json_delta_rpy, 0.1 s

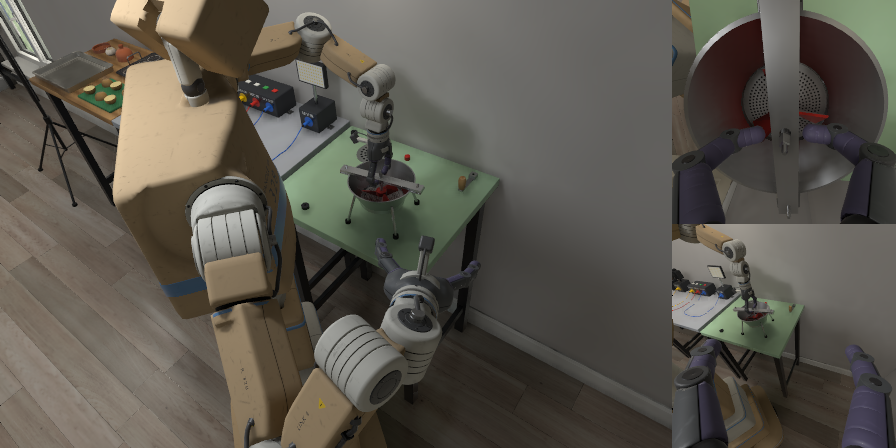R 302 -302 465, 44 80 -40, 84 -53 -12, 126, tips 0 -74 146, 0 74 147. L 404 277 135, 0 -1 -100, 69 72 -1, 35, tips 0 26 130, 0 -26 131. Base. Camera 97 -765 1046, 11 70 -70, 96 -25 -10

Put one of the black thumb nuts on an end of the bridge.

{"left": {"position": {"x": -1.9, "y": 0.8, "z": 8.3}, "rotation": {"roll": 0.1, "pitch": 0.1, "yaw": 0.5}}}
